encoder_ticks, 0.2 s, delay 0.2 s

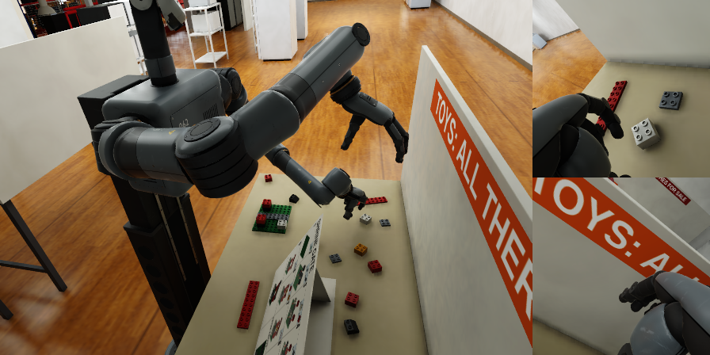R joints 94 42 -63 95 -114 91 -109, 537 50 1238, 0 0 -100, 100 0 0, 96, tips 17 -13 122, 29 106 123, 6 107 125, -18 107 121. L joints 4 34 -36 97 -5 -92 110, 475 324 816, 0 -1 -100, -30 -95 1, 26, tips 17 -17 107, 27 -75 109, 6 -44 75, -13 -40 67. Torso joints 766. Base. Camera 590 -631 1606, -36 76 -55, 92 37 -9
3118,2524,1336,3128,756,3079,803,96,17,-13,122,29,106,123,6,107,125,-18,107,121,2089,2432,1644,3149,1989,1001,3297,26,17,-17,107,27,-75,109,6,-44,75,-13,-40,67,766,0,0,2048

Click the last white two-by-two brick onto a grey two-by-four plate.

3118,2525,1336,3129,757,3080,804,96,17,-13,122,29,106,124,6,107,125,-18,107,121,2155,2396,1656,3037,2005,1017,3312,26,17,-17,107,27,-75,109,6,-44,74,-13,-40,67,766,0,0,2048
